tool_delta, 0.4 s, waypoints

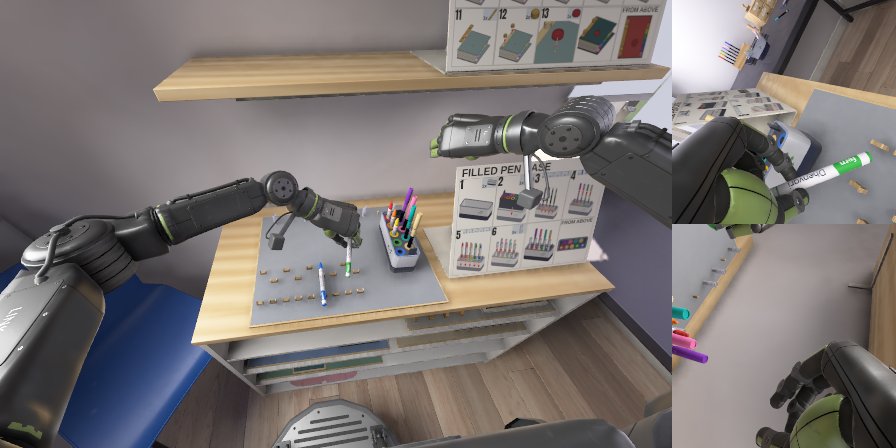R 240 270 483, 10 59 80, -99 -1 12, 8, tips 20 27 125, 21 61 126, 5 39 109, -9 34 64, -20 35 59. L 31 455 381, 25 93 26, -94 17 29, 0, tips 23 -39 124, 22 -61 124, 5 -37 69, -9 -34 64, -20 -36 59. Base. Camera 585, 0 72 70, 100 0 0

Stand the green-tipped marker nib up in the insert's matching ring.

R500500500500500500499t500500500i500499500m500500500r500500500l501499501 L455434487509457526500t501492497i499507498m500500500r500501500l501500501 B500500500
